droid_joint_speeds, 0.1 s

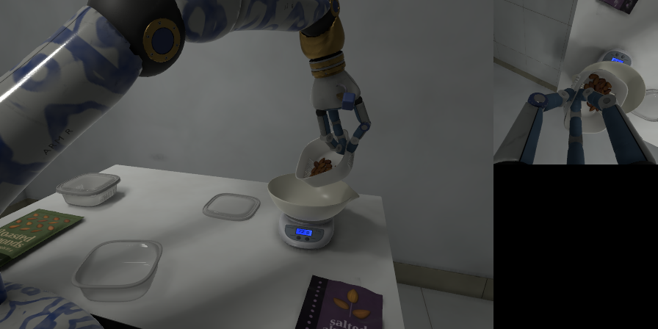R joints -48 45 24 47 -27 75 -102, 439 536 210, 27 17 -95, -95 22 -23, 0, tips 0 -10 145, 6 3 146, -5 3 145. Torso joints 374. Camera 441 -101 385, -29 90 -33, 95 31 0

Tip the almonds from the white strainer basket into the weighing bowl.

[0.00, 0.00, 0.00, 0.00, 0.00, 0.00, 0.00, 0.96, 0.000, 0.000, 0.000, 0.000, 0.000, 0.000, 0.000, 0.000, 0.000, 0.000]
